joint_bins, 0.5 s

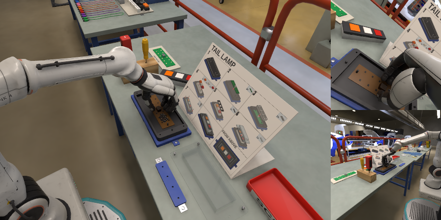R joints -16 -2 111 -35 46 27, 604 117 904, -2 0 -100, 99 -15 -1, 28, tips 22 42 176, 29 91 178, 5 92 178, -17 93 173, -39 95 155. Torso joints 322. Base. Camera 269 -429 1533, 39 58 -72, 83 -56 0

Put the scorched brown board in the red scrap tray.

128 128 128 128 127 128 35 128 131 129 128 123 128 128 123 128 128 123 128 128 124 128 128 128 128 128
